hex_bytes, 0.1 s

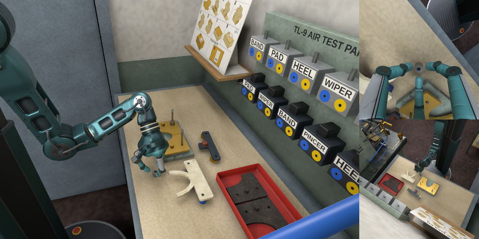R -79 611 575, 0 100 0, -52 0 85, 33, tips 0 -25 152, 22 13 152, -21 12 152. Base. Camera 655, 1 57 82, 100 -1 0

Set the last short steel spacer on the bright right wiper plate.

8007FF82F800800800C65800800800800800800800800800800800800
